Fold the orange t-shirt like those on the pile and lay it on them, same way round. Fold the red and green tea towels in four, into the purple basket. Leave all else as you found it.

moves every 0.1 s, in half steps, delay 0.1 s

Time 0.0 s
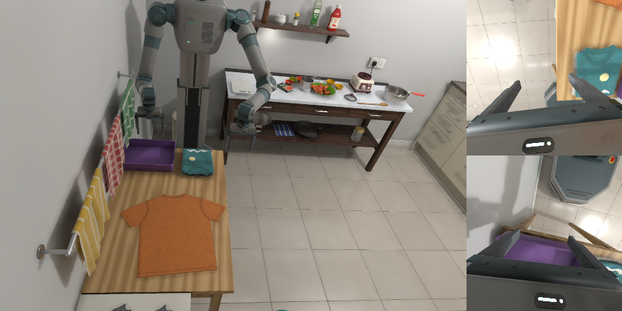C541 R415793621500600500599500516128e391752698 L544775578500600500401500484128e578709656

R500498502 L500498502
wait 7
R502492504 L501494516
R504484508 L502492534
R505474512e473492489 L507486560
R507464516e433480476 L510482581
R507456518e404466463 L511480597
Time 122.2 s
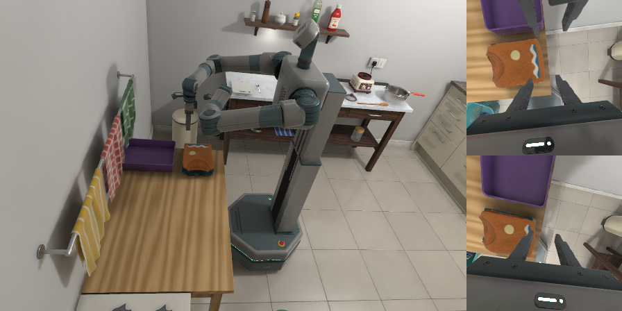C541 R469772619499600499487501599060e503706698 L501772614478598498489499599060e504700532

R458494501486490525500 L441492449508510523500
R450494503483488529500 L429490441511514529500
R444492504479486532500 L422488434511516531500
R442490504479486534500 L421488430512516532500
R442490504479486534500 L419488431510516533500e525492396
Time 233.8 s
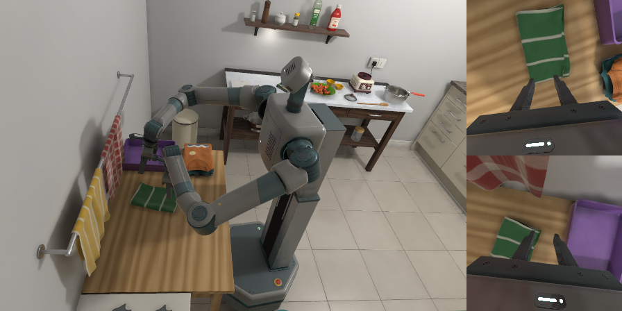C541 R420787535474596500492498600050e471716615 L462789502496600509517492598050e504730423

R525508423509516512500 L506510462509498520500
R521510421506516510500 L505514468507496520500
R514512419506516508500 L503516472507496520500
R512514413506514504500 L499518478507496520500
R508516410508514504500 L499520484509498520500
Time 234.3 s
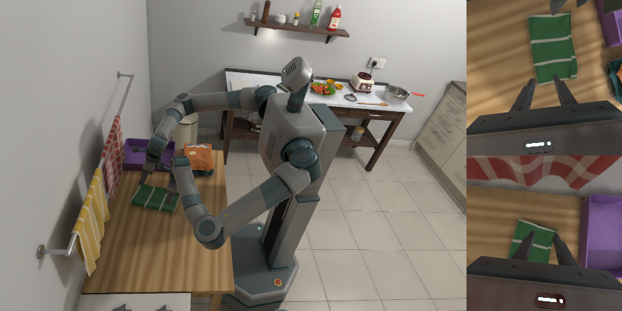C541 R424790517468594509504492600050e467721593 L463792494481597514516489598050e513734409

R504520408508514502500 L497520488509498520500
R502522414508514502500 L500522492507498520500
R497528434506512502500 L498526498505498514500
R494534458504510502500 L494534502502498508500
R485546483502508502500 L488542509
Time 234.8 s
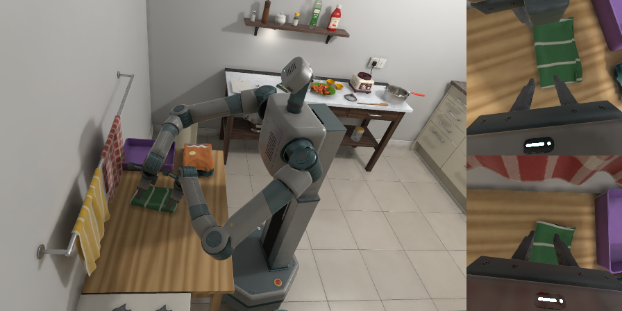C541 R424795501469593517513487598050e467723573 L462797493469593518516486598050e519739404

R482556499 L485548513
R480556509 L485542513
R485548513 L488532511
R492528510 L494518508
L498508504
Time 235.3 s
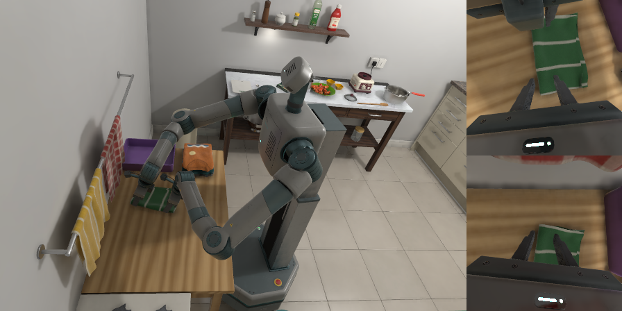C541 R420806501469593519516486598050e469728568 L459806495469593519516486598050e520743407

hold
R502498502
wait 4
R502498504 L502498504
hold
hold
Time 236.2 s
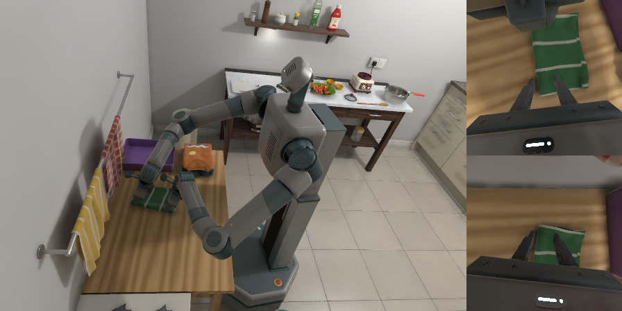C541 R420807501469593518516486598050e469729568 L458807495469593519516486598050e520744408

hold
hold
L500500500
R500502502 L500502502
R498504502 L500504502
R498506502 L500504502
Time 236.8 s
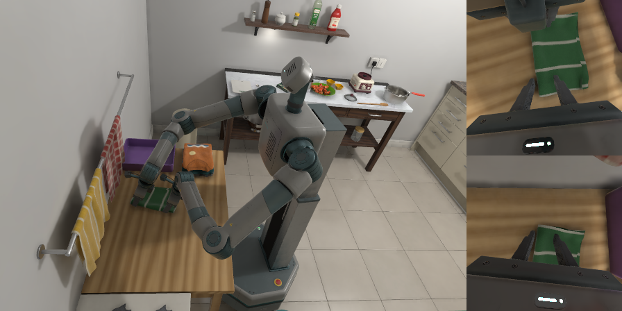C541 R420807502469593518516486598050e469729568 L458807495469593519516486598050e520744408

R498506502 L500504502
R500506502 L500504502
R500506502 L500504502
R500506504 L500504502
R498506504 L500504502
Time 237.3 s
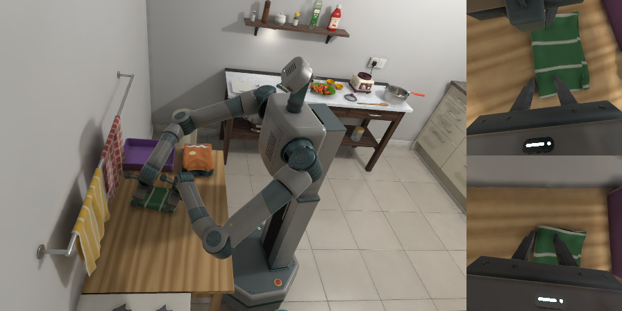C541 R419809502469593518516486598050e470730568 L458808496469593519516486598050e520745409

R498506504 L500504502
R498504502 L498504502
R500504502 L498504502
R500504502 L500504502
hold
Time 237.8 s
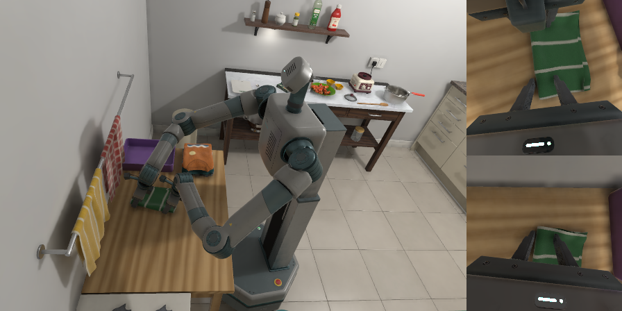C541 R419810502469593518516486598050e470731568 L457810496469593519516486598050e520745410

hold
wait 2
L500500500
R500504502 L500502502
L500504502
L500504502
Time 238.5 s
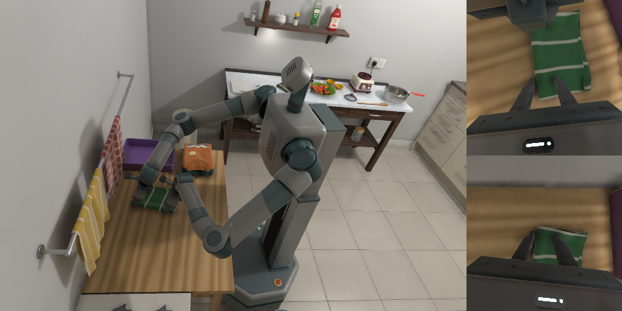C541 R419810502468593518516487598050e470731568 L457810496469593519516486598050e520746410

L498504502
L498506502
hold
R500504502502500500500 L498504502
hold
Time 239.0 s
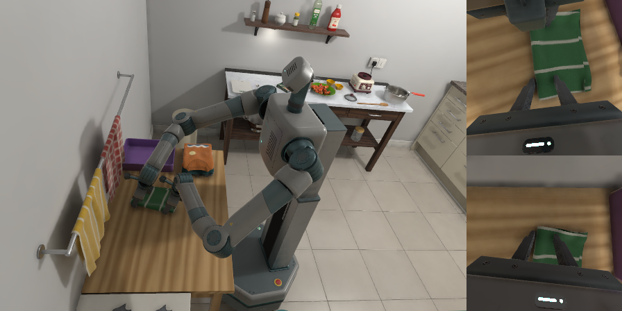C541 R419810502468593518516487598050e470731568 L457811496469593518516486598050e520746410

hold
R500504502502500500497 L498504502502502502497
hold
R500504502500500500497 L500502502502502500497
L500502502502500500500
R500504502500500500497 L500502502502500500497
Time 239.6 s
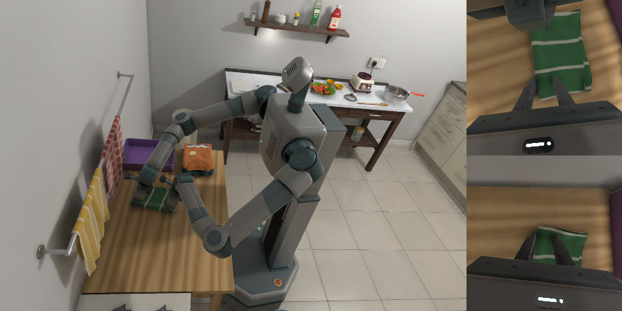C541 R419811502468593518516486598043e470731568 L457811496469593518516486598044e520746410

hold
R500504502502500500497 L500502502500500500497
hold
R500504504502500500497 L500502502500500500497
hold
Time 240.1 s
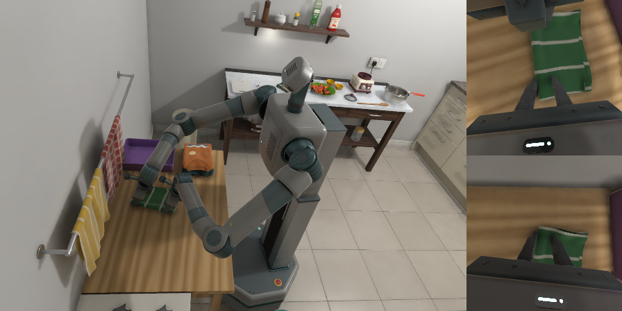C541 R419811502469593518516486598036e470731568 L457811496469593518516486598038e520746410

R500504504500500500497 L500502502502500502497
L500504502
R500504502500502500497 L500504502500500500497
hold
R500504502502500502497 L500504504500502500497
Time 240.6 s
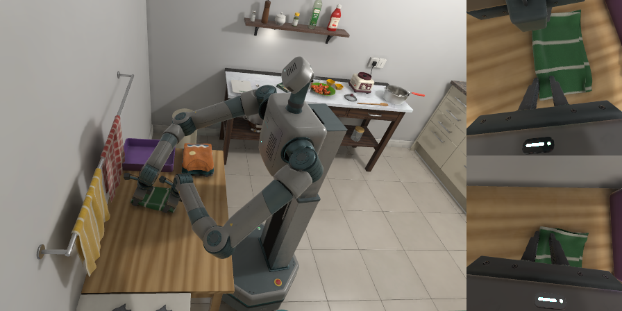C541 R419811502469593518516486598027e470731568 L457811496469593518516486598029e520746410

hold
R500504504500500500497 L502502504502500500497
L500502504502500500500
R500504504500500500497 L500504504502500500497
hold
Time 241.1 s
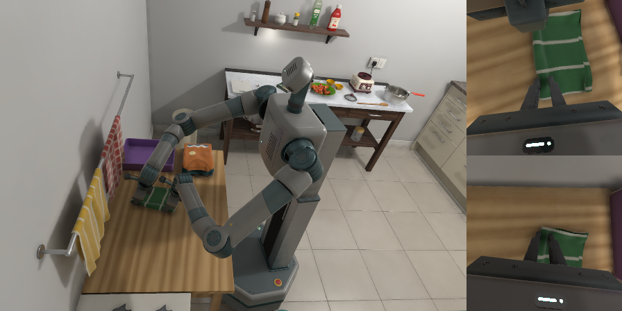C541 R419811502469593518516486598021e470731568 L457811496469593518516486598024e520746410

R500504502502500500497 L502504502500500500497
hold
R500504502500500500497 L502502504500500500497
L500504504
R500504504500500500497 L500504504502500500497
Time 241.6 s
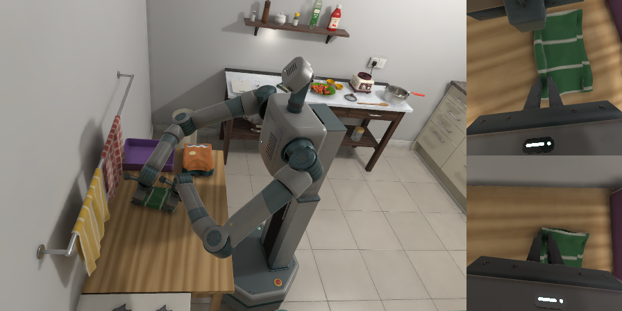C541 R419811502469593519516486598014e470731567 L457811496469593518516486598016e520746410

hold
L502502504500500500497
L502504504
R500502504
hold
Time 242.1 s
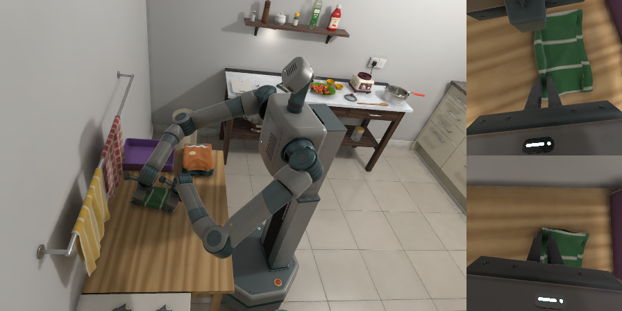C541 R419811502469593518516486598013e470731568 L457811496469593518516486598013e520746411

hold
R500504504
hold
hold
hold
L500506504
hold
L502504504
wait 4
R500502504
hold
hold
R500502504500502502495 L502504504502502500494
hold
L502504502
R502502502500500500492 L502502502500500500500
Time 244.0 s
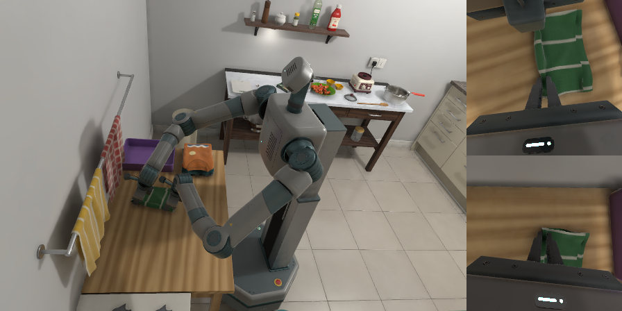C541 R418811502468593519516486598012e470731568 L457811496469593519516486598012e521746410

L502504502500500500495
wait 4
R502494502 L502494502498500500500
R502484504 L502482504
R502468506498500498500 L502464506
R502452508 L502446508496500500500
